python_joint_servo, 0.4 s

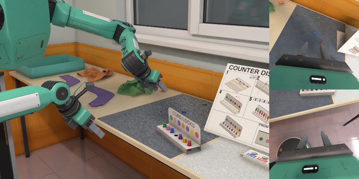R joints 15 59 -46 130 -138 52 12, 444 -190 113, 42 46 -78, 74 -68 0, 49. L joints 68 30 -93 102 30 -108 -50, 613 202 152, 46 56 -69, 82 -56 9, 44. Torso joints 678. Camera 767 -1111 552, -19 94 -29, 98 19 -2
right.servo_j([0.256, 1.037, -0.806, 2.276, -2.411, 0.902, 0.212])
right.gripper.move(0.049)
left.servo_j([1.192, 0.523, -1.628, 1.789, 0.521, -1.877, -0.877])
left.gripper.move(0.044)
torso.move(0.678)

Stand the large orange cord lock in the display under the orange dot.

right.servo_j([0.256, 1.036, -0.806, 2.277, -2.413, 0.903, 0.213])
left.servo_j([1.177, 0.749, -1.537, 1.834, 0.608, -1.829, -0.877])
left.gripper.move(0.062)
